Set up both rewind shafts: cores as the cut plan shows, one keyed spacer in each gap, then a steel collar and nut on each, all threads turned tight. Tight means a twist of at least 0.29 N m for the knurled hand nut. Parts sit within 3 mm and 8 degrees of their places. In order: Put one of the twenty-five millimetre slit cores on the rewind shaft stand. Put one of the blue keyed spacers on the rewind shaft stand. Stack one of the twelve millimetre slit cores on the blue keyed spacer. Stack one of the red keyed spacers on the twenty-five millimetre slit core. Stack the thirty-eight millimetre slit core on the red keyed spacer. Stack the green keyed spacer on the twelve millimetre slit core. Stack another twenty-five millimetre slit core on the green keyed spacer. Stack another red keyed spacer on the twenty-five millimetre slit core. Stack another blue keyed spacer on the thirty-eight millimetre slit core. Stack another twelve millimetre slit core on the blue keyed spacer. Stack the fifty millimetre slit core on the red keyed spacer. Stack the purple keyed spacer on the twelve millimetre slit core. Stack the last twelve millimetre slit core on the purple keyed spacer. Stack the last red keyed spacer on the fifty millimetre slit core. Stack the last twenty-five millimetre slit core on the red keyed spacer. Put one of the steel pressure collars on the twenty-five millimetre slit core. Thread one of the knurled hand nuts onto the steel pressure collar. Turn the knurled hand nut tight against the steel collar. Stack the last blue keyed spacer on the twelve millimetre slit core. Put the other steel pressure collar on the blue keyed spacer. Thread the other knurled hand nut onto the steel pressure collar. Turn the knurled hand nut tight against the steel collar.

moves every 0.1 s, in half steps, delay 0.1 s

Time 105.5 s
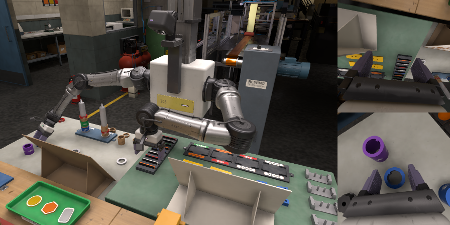C527 R294713561450570450429501571065e373622585 L483648438500600500409500542094e561610417

R498510496
hold
hold
R500496500
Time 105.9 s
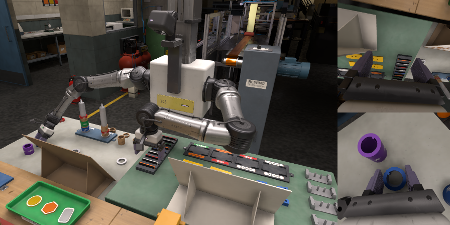C527 R293716561450571451431501572052e373624584 L483648439500600500409500542094e561610417

R500468500
R502438501500498500500
R511420505499486502500
R528420506499472502500
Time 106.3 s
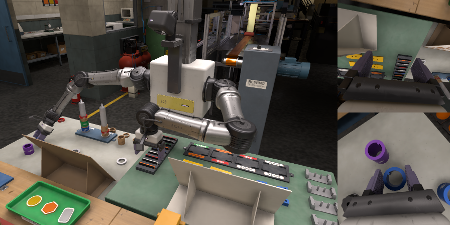C527 R293708561450571450430500571052e374619588 L483648438500600500409500542094e561610417

R551422505500454500500
R567426507500442500500
R573428511500434500500
R576430511500430497500
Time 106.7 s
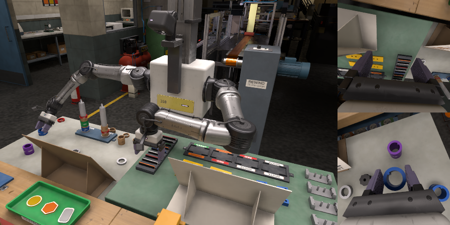C527 R304692562468571437411499545052e379607603 L483648439500600500409500542094e561610417

R578434512500428497500
R579436513498428499500
R581438514500428500500
R583438516501428498500
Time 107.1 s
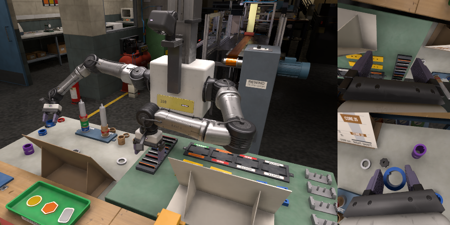C527 R320679565502571429400500497052e384600611 L483648439500600500409500542094e561610417

R583440516500428497500
R583444518500428497500
R584446521498428499500
R587448524500428500500e521478523
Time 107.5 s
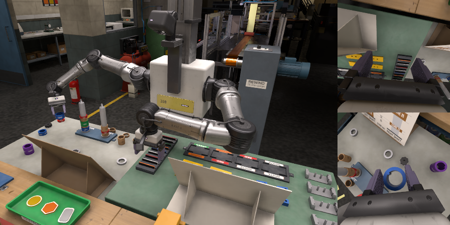C527 R336667568535571439413500450052e387594616 L483648439500600500409500542094e561610417

R587450524501430498500
R588454525501430498500
R588458525500428497500
R590460526500428497500
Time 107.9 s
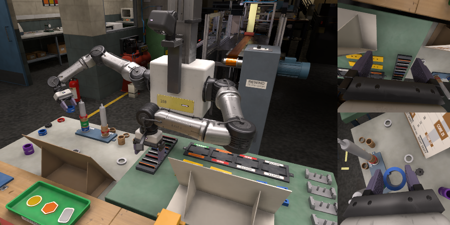C527 R354658573559571463447500415052e392589620 L483648439500600500409500542094e561610417

R592460527501428498500
R592462530501428498500
R596466531500430497500
R602470533500432497500
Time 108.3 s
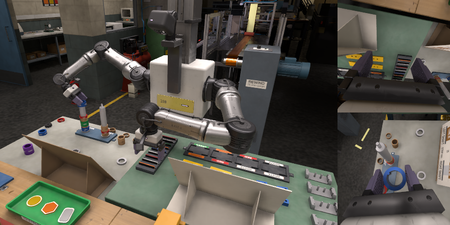C527 R372650579570571496494501400052e398582624 L483648439500600500409500542094e561610417

R606480531501436498500
R605490529501444498500
R585506522498460499500
R560516516498474499500
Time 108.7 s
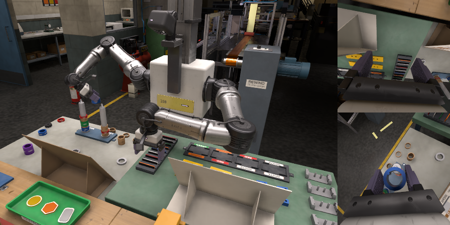C527 R393647585566571525535501406052e406575629 L483648439500600500409500542094e561610417

R531514508501486498500
hold
R500500500
hold
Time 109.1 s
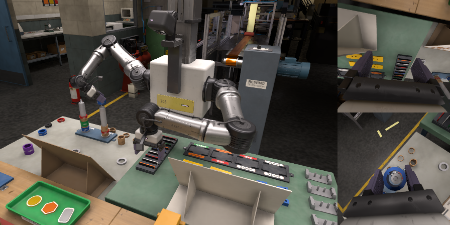C527 R399649587564571531543501410052e408574630 L483648439500600500409500542094e561610417

R500502500
R497514500500502500500
R497526500500504500500
R497532500
R498530499
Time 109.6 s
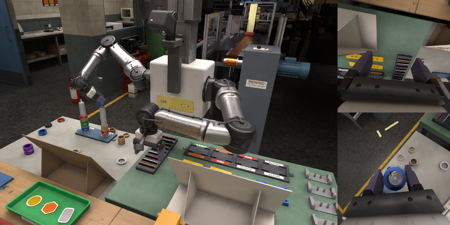C527 R399652587564571530542501409052e407575630 L483648439500600500409500542094e561610417

R500524500e490516497
R500518500
R500516500
R500518500
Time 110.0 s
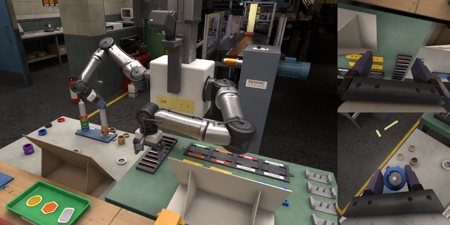C527 R399657587564571530542501409052e405577629 L483648439500600500409500542094e561610417

R500528500
R500536500500500500508
R498528499
R498510499501500498500
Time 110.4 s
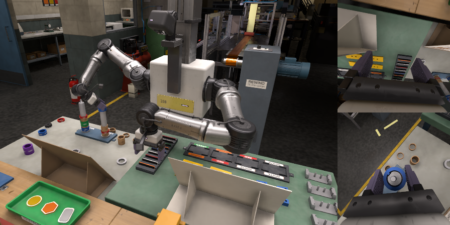C527 R399663587564570530542501409052e402579627 L483648439500600500409500542094e561610417

R498498499504500488500
R498496499510500475500
R497496498514500468500
R497496498515500466500
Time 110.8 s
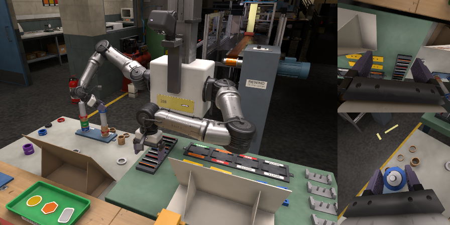C527 R398664587570564532541500409052e399581625 L483648439500600500409500542094e561610417

R497496500515500466500
R498496499514500471500
R498498499508498486500
R500504500499498502490
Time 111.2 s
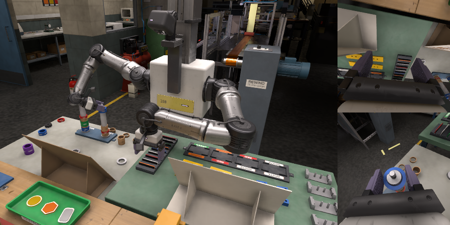C527 R398663586582543537541500409052e391586618 L483648438500600500409500542094e561610417

R500518500495500506500
R500536500
R500556500
R500568500
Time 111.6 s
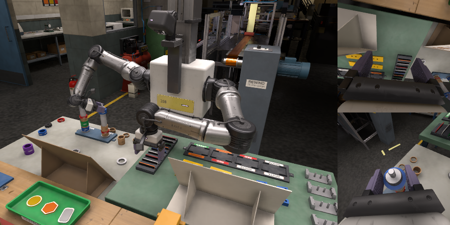C527 R398667586582544537542500409052e390588617 L483648439500600500409500542094e561610417

R500574500
R500574500
R500564500
R500550500
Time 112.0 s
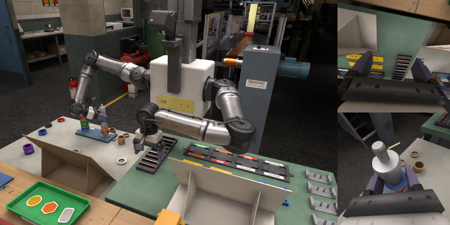C527 R398681586582543537542500409052e384595611 L483648439500600500409500542094e561610417

R500532500
R500518500500500500520
hold
R500504500
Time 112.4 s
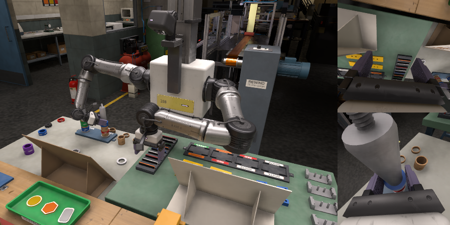C527 R398689586582543538542500409052e381600607 L483648439500600500409500542094e561610417

hold
hold
hold
hold
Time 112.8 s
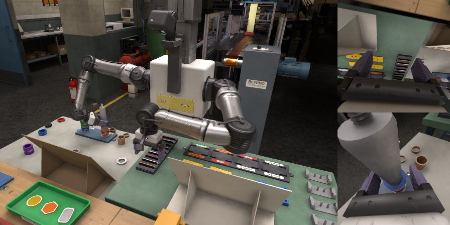C527 R398689586582543538542500409072e381600607 L483648439500600500409500542094e561610417

hold
R475486490
R449470478
R426454469499500502500
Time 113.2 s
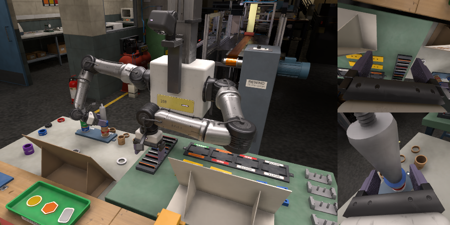C527 R395688585582543537542500409072e381600607 L483648439500600500409500542094e561610417

R424444472499500504500
R444428496496500512500e524474535
R474414523491500519500
R495406541489500522500
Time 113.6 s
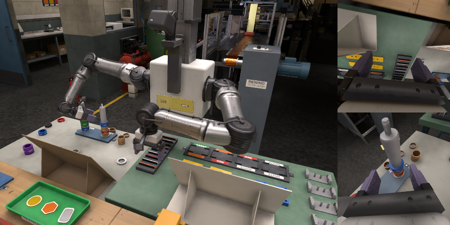C527 R382675582579549536542500409072e382598609 L483647438500600500409500542094e561610417

R504402545490500520500
R507400542491500519500
R508400543493500517500
R509406546491500519500
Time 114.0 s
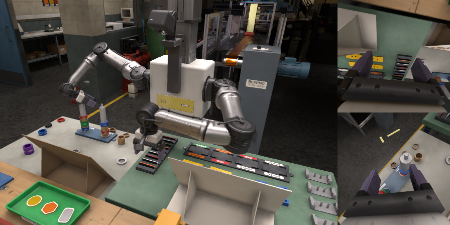C527 R382655590571563533542500409072e396584623 L483648439500600500409500542094e561610417

R509416549491500519500e579434538
R509444549491500519500e570442526
R507472545494500515500
R504490528496500509500
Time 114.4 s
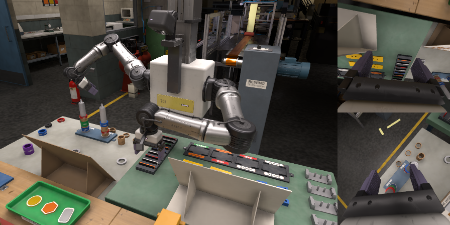C527 R384640600562573528542500409072e412572632 L483648439500600500409500542094e561610417

R502498511
hold
hold
B499500499
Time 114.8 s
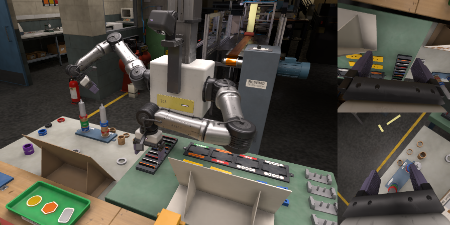C527 R384640603560575527542500409072e416570634 L483648438500600500409500542094e561610417

B493500489
B482500472
B470499453
B462498442
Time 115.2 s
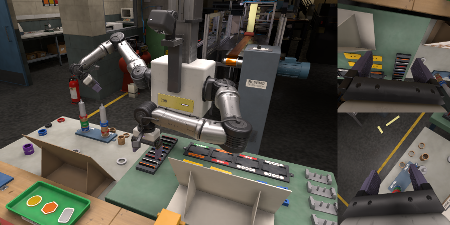C527 R389640612561575524537500407072e420570640 L479647444500600500411500546094e558610418

B461496440
B466495448
B476496463
B489498483
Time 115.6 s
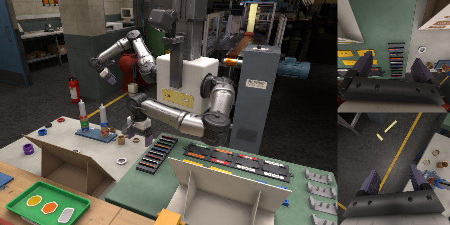C527 R407640648564575515522500402072e443570669 L469648467500600500420500560094e543610428

hold
R498500493
hold
hold
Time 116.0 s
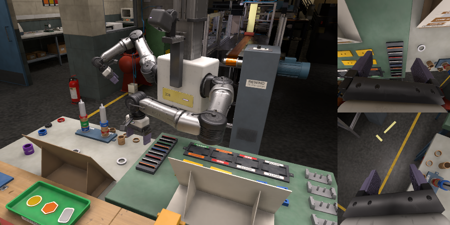C527 R409640650564575513521500402072e447570674 L468647468500600500421500561094e540610430

hold
hold
hold
hold
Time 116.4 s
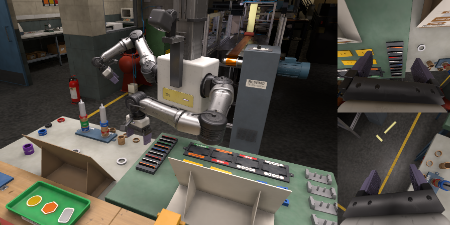C527 R409640650564575514521500402072e447570673 L468648468500600500421500561094e540610430

R510512473501514498488
R520526443500528497500
R529544420500536497500
R531558414500540497500
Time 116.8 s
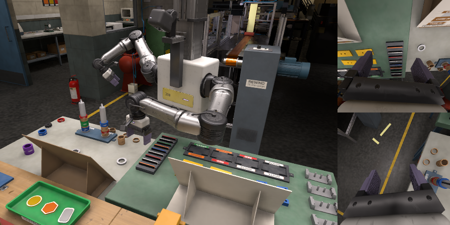C527 R412643643566574506508500400072e446571673 L468648468500600500421500561094e540610430

R531572414500538497500
R527578418500536497500
R525582422497534498500
R525584424498532499500
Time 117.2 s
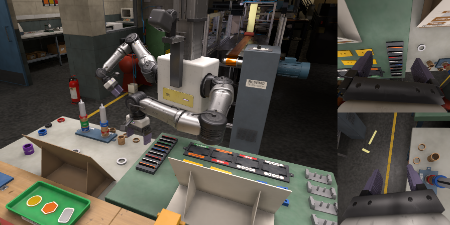C527 R418658626568573489482501402060e440576673 L468648468500600500421500561094e540610430

R524586426498530499500
R523588428498528499500
R521588431498528499500
R522588432498526499500
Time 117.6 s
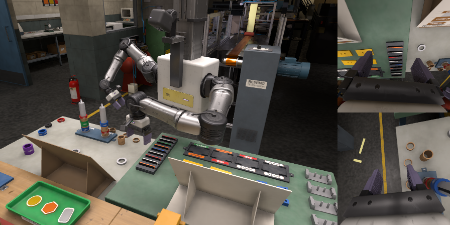C527 R423676611565572474462500407060e429584670 L468648468500600500421500561094e540610430

R523590435498524499500
R522592439498522499500
R520594448500518500500
R519592457499512502500
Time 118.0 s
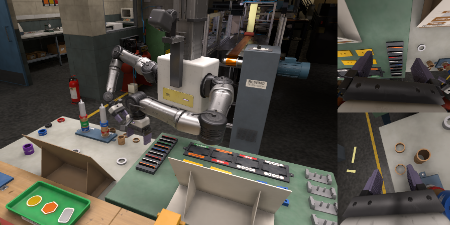C527 R428695598561570463447501415060e416595663 L468648468500600500421500561094e540610430

R516578472499508502500
R512560484
R506534495
hold
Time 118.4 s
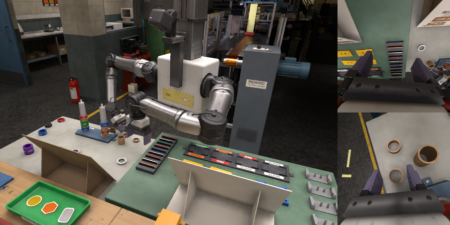C527 R431710592559570460443500418060e405606653 L469648468500600500421500561094e540610430

hold
hold
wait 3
R500498497
hold
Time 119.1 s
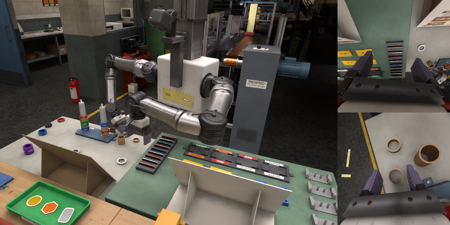C527 R431710592558571460443500418060e404607652 L468648468500600500421500561094e540610430

hold
hold
R503512500
R505524496
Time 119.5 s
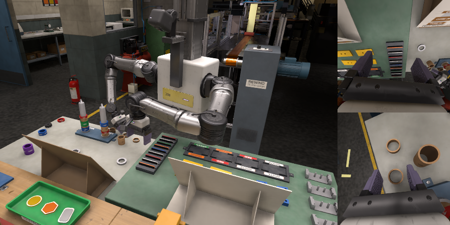C527 R431710592558571460443500418060e404607652 L468648468500600500421500561094e540610430

R506532495
R506530495
R505526496
R504520498
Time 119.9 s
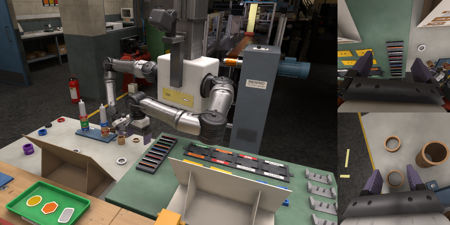C527 R432716591558570460443500418060e401611648 L468648468500600500421500561094e540610430

hold
R500504500
hold
R500500500500500500474
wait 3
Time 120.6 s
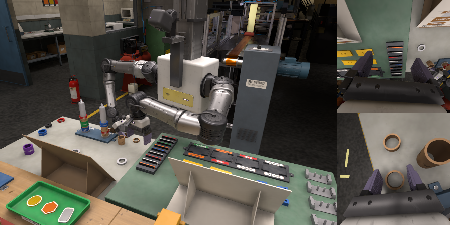C527 R433718591558571460443500418060e400613646 L468648468500600500421500561094e540610430

hold
hold
hold
hold
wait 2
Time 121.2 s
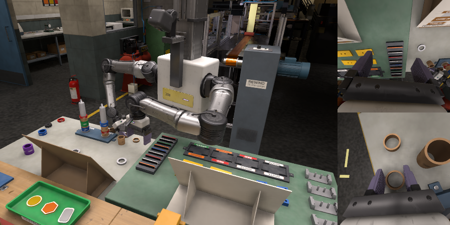C527 R433718591558571460443500418045e400613647 L468648468500600500421500561094e540610430

R500484500
R500456500
R497426500500502500500
R493404500500504500500
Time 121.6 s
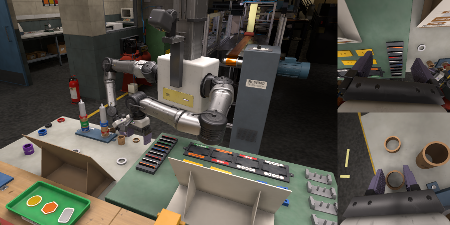C527 R433714591558571460443500418045e402610649 L469648468500600500421500561094e540610430

R485394497500506500500
R480390493501508498500
R478390494500510497500
R476390492498510499500
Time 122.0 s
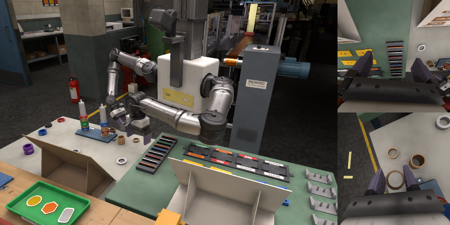C527 R430693590556571458440500420045e412597660 L469648468500600500421500561094e540610430

R475390494498512499500
R474390491498512499500e564460534
R470392490498514499500e560468529
R465394490498514499500e554474524
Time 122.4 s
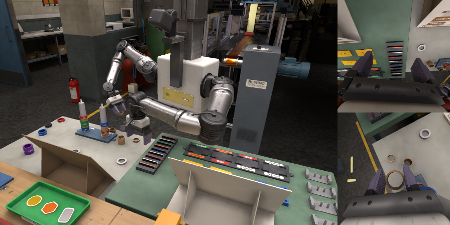C527 R425671589553571454434500425045e425586668 L468648468500600500421500561094e540610430

R455398487498518499500
R443408483498522499500
R424434479498526499500
R408472477498530499500
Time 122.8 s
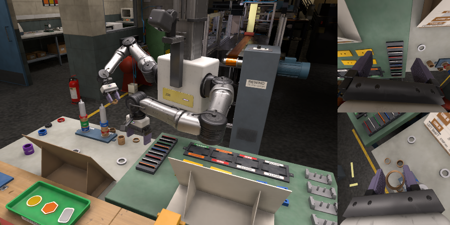C527 R416651587547571447425500433045e434582672 L469648468500600500421500561094e540610430

R412504478498526499500
R437526484500516500500
R465528490500508500500
R486518495
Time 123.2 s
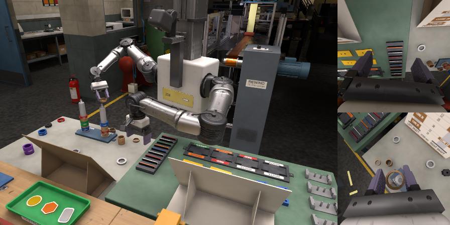C527 R400649582538571440416500447045e428584670 L468648468500600500421500561094e540610430

hold
hold
hold
R499512502
R498526503
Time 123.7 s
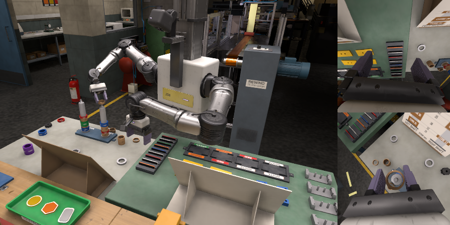C527 R398651582537571440415500448045e426585669 L468648468500600500421500561094e540610430

R499534502
R500532500
R500526500
R500520500
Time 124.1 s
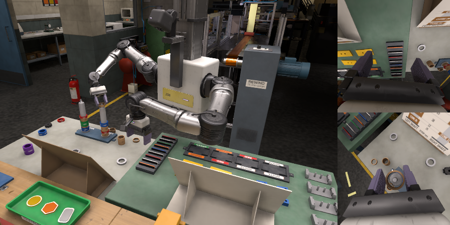C527 R398657582537570440415500448045e424587668 L469648468500600500421500561094e540610430

R500516500
R500516500
R500516500
R500516500502500501508
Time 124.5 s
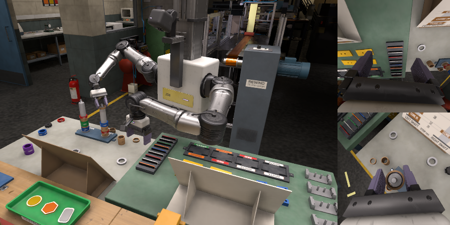C527 R398661582537570440415500448045e423588667 L468648468500600500421500561094e540610430

R500512500
R500504500498500499500
R499498502489500495500
R499496502479500487500
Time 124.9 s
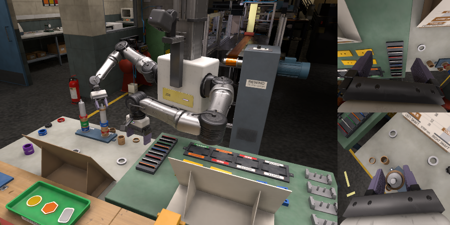C527 R398663582537571440415500448045e422588667 L468648468500600500421500561094e540610430

R499496502473500486500
R499496502472500484500
R499496502473500486500
R499496502475500484500
